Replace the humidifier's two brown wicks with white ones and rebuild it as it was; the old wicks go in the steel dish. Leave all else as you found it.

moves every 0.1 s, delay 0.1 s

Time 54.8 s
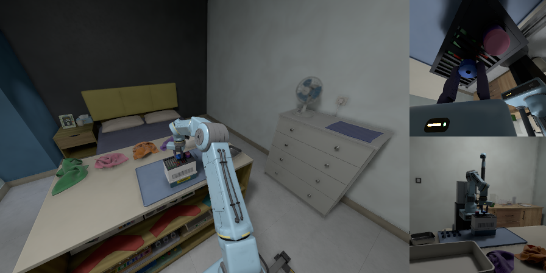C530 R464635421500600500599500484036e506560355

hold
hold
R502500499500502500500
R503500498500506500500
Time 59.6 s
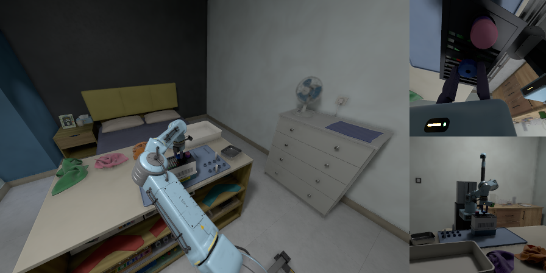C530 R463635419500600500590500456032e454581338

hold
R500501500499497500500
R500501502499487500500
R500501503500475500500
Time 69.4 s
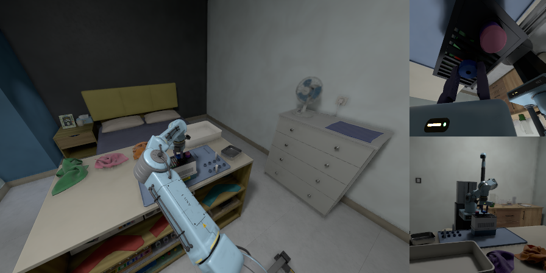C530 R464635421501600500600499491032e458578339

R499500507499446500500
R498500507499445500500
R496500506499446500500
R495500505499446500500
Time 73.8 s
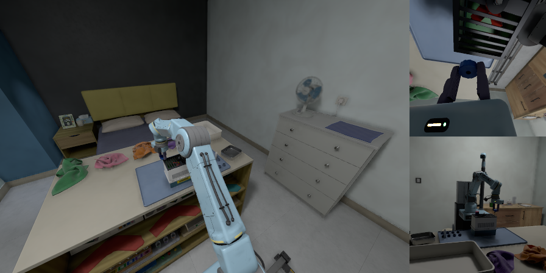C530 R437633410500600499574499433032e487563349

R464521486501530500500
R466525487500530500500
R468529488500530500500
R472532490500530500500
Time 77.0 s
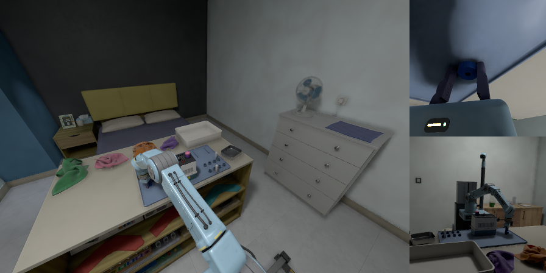C530 R411679401500600500483500401042e461589349

R500492497
R499484497
R500477499500500500494
R501466501500502500500
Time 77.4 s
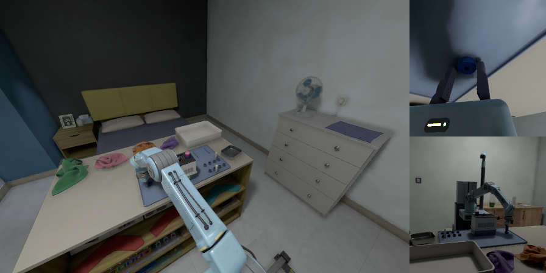C530 R411672400500600500483500401041e462585348

R503458502500505500500
R506453503500511500500
R510454504499515500500
R514456506499517500500
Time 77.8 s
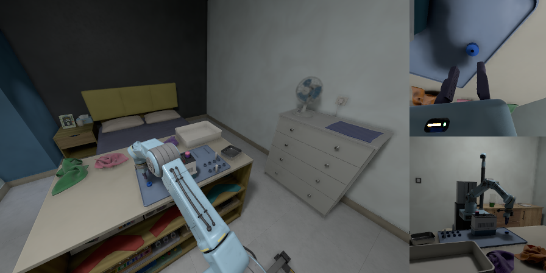C530 R414653401500600500469500405036e466575345

R519458509500518500500
R524462511500519499500
R528466513500519499500
R531471514500518500500
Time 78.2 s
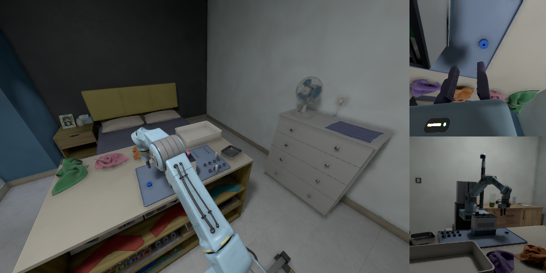C530 R424636405500600500444500417036e472566342

R535474515500518500500
R538478517500518500500
R538482516500518500500
R540486517500517500500
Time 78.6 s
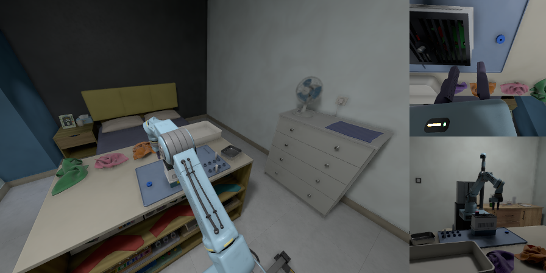C530 R439626412500600500423500436036e480560343

R540489517500515500500
R535497515500511500500
R527505512500507500500
R516511508
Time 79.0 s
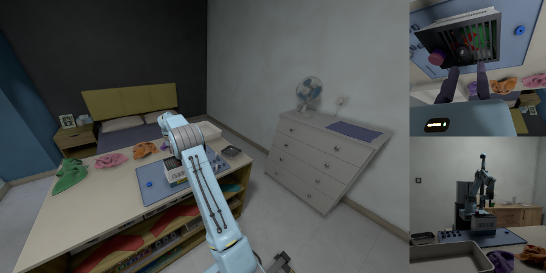C530 R454625418500600500413500450036e486558345

R507511503500501499500
R502507500
R500503500500500500500
hold
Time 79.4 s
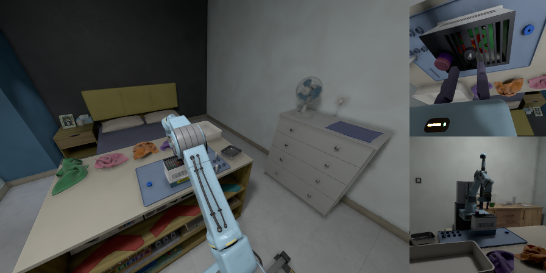C530 R456628419500600500413500451036e487559346

hold
R500507500
R501515499
R501522499
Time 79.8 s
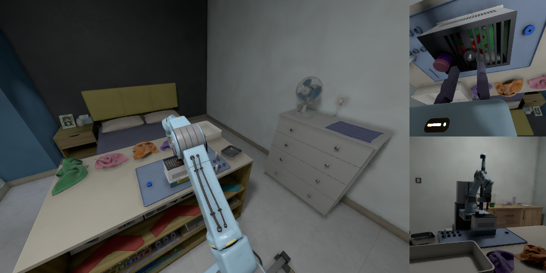C530 R456631419500600500413500451036e486559346

R500524500
R502519501
R503511502
R503503501
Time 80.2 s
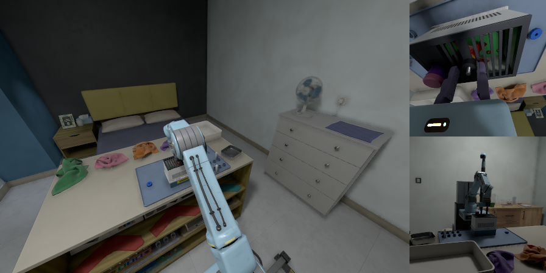C530 R457639420500600500413500451036e486562348

hold
R500500500
R500500500500500500465
hold
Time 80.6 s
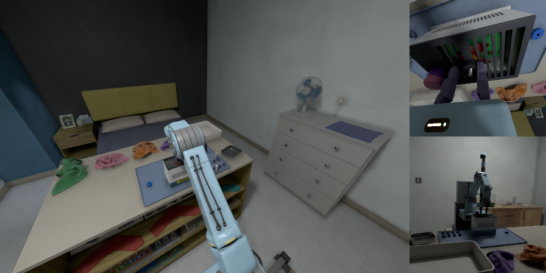C530 R457639420500600500413500451035e486562348

hold
hold
hold
hold
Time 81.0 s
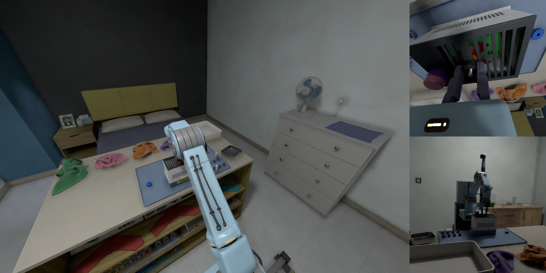C530 R457639420500600500413500451025e486562348

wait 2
R500497500
R500494500
R500489500
R500485500
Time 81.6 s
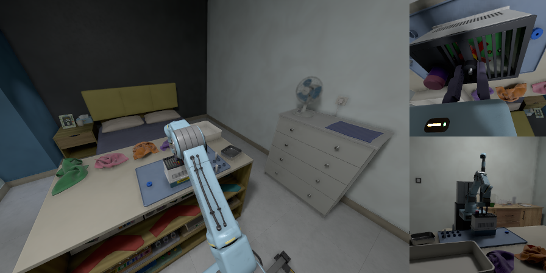C530 R457637420500600500413500451025e487561348

R500480500
R499478500
R494478497500499500500
R487482492
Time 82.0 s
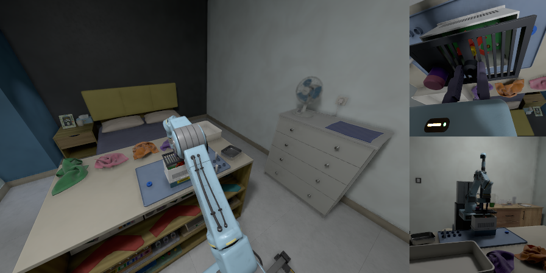C530 R456628419500600500413500451025e487559346

R477488486500497500500
R469495481500494500500
R462501477500490500500
R460504475500487500500
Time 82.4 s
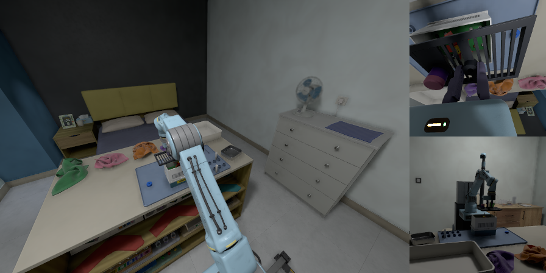C530 R444625411500600500418500443025e482557341

R460507476500486500500
R460508476500485500500
R461510477500484500500
R461511476500484500500
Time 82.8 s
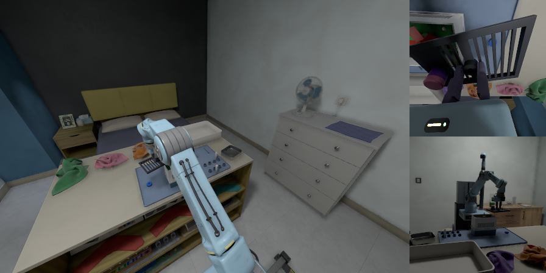C530 R426628401500600500433500426025e474559338

R462511477500485500500
R462511477500485500500
R462513477500485500500
R462515477500484500500
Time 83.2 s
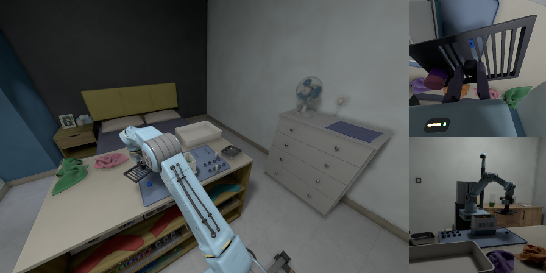C530 R410634391500600500451500413025e466564335

R463518477500484500500
R465519478500485500500
R465522479500485501500
R466525480500484501500
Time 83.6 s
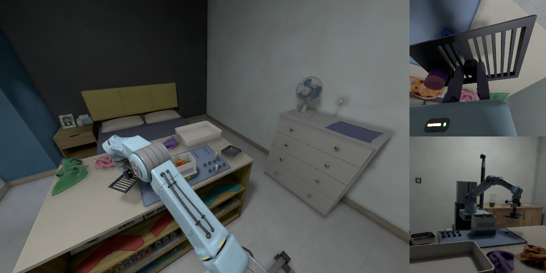C530 R394642381500600500474500404025e457572333

R470530482500485500500
R472533482501486500500
R478537486501488500500
R483537490500491500500
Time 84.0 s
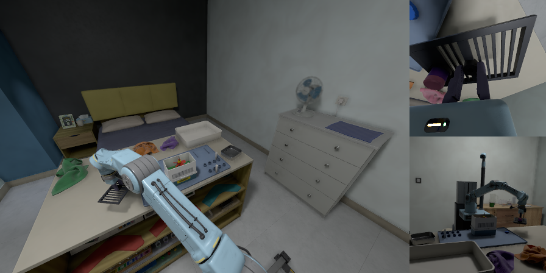C530 R382656374500600500495501400025e448584332

R489534494500494501500
R494527496
R498518498500499500500
R500512500
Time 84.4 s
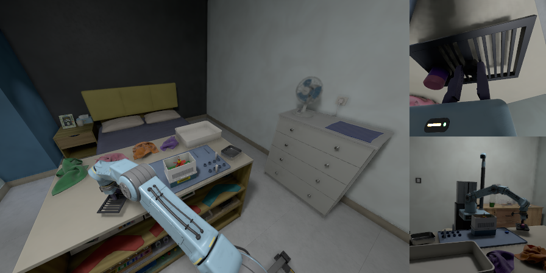C530 R379668372500600500501500400025e445592332

R500506500
hold
hold
hold
B500504500
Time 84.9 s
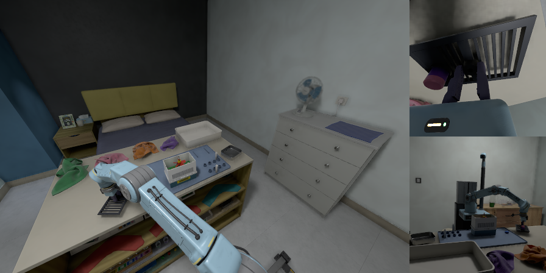C530 R379670372500600500501500400025e445593333

B500515500
R500500500 B500530500
B500544500
B500552499
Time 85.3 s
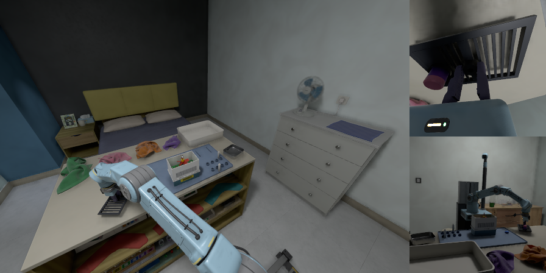C530 R379670372500600500501500400025e445592333

B500554499
B500550500
B500541500
B500528500
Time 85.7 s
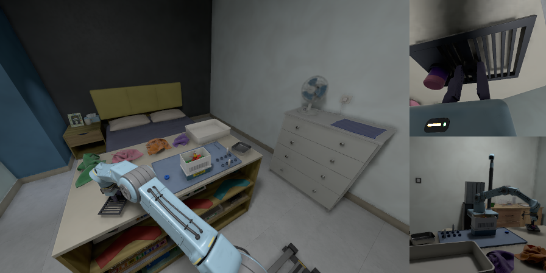C530 R379670372500600500501500400025e445592333

B500512500
hold
hold
hold
